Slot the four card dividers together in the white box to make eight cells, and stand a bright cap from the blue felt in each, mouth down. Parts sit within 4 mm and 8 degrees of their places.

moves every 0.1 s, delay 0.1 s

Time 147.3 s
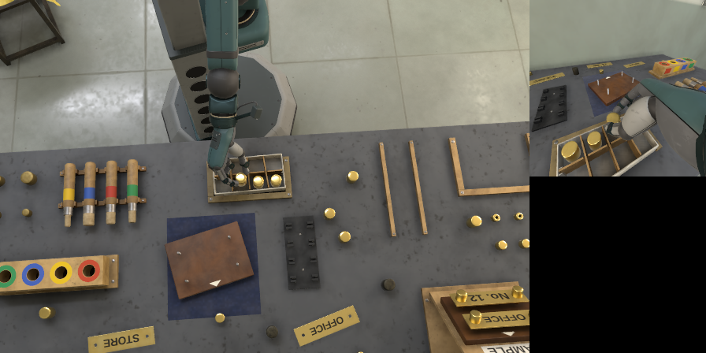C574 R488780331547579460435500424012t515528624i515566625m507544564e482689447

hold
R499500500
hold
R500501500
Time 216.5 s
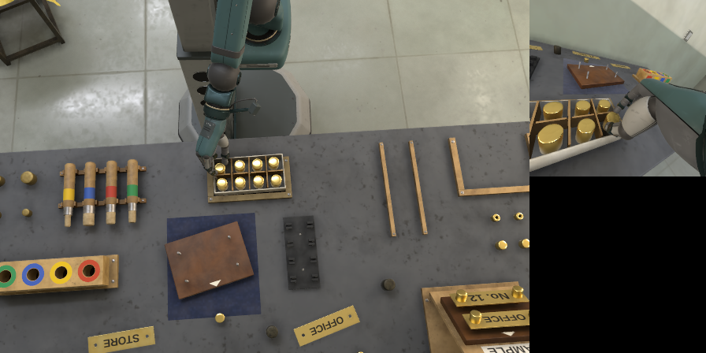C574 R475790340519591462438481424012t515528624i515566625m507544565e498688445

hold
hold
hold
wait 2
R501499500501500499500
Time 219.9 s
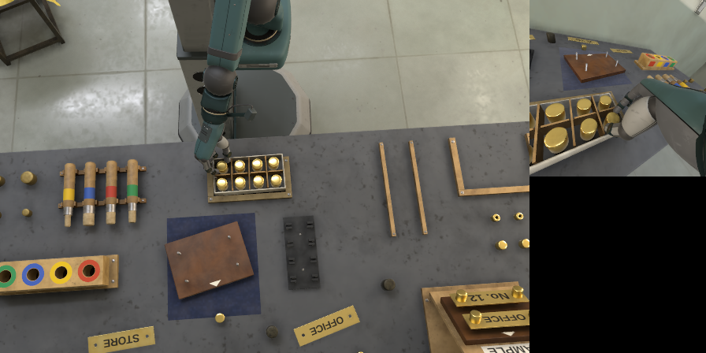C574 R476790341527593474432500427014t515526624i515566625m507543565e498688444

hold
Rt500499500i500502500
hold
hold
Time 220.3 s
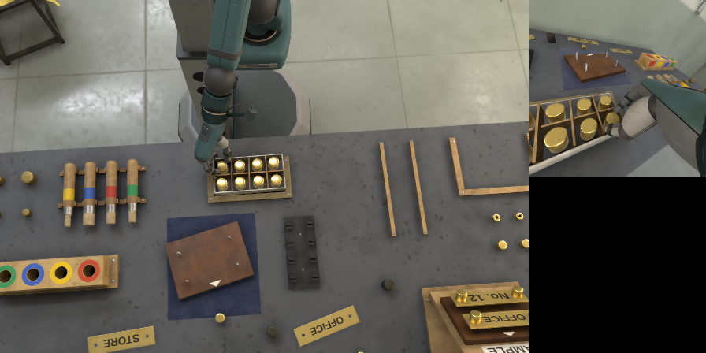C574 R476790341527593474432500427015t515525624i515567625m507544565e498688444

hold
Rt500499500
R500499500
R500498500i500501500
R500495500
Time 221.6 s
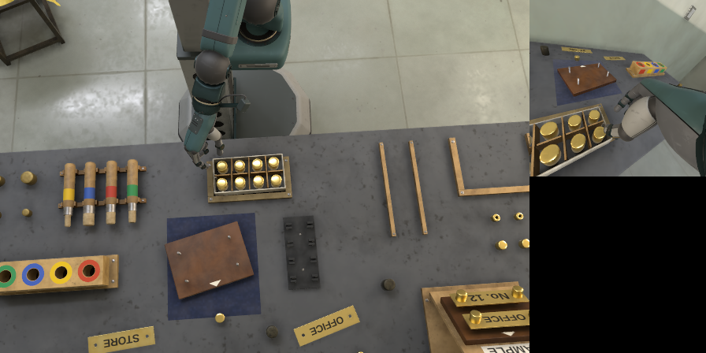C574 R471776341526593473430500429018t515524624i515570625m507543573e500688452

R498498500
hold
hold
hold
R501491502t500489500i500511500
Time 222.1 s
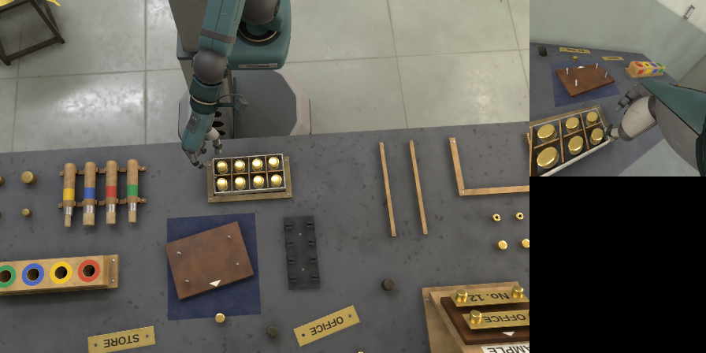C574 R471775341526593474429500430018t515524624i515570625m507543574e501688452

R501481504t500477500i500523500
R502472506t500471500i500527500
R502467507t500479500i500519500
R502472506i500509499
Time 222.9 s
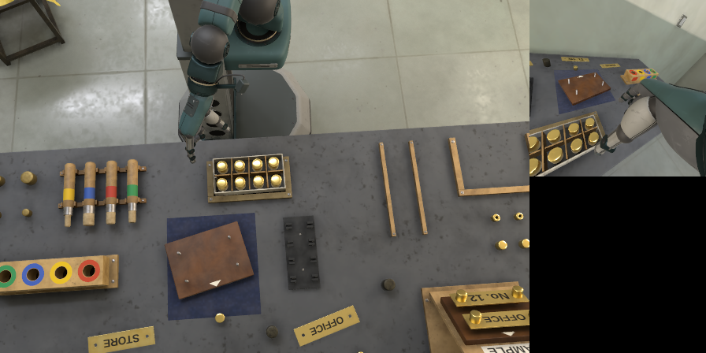C574 R472759345526593474429500430063t515493625i515600625m507543574e504689462

hold
R500500499
hold
hold
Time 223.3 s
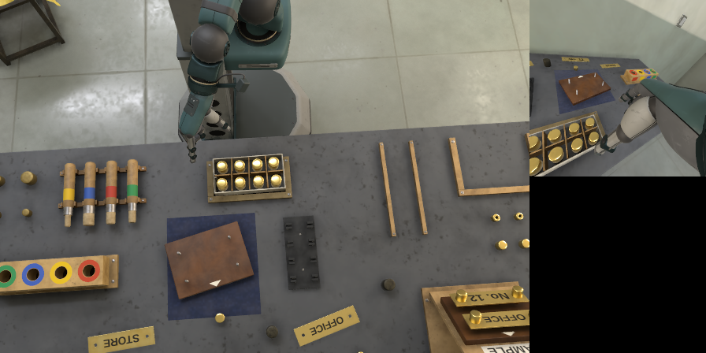C574 R472759345526593474429500430063t515493625i515600625m507543574e504689462

hold
hold
hold
hold
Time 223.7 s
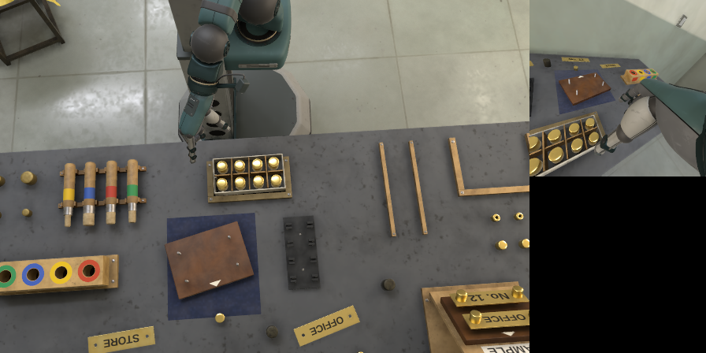C574 R472759344526593474429500430063t515493625i515600625m507543574e504689462

done
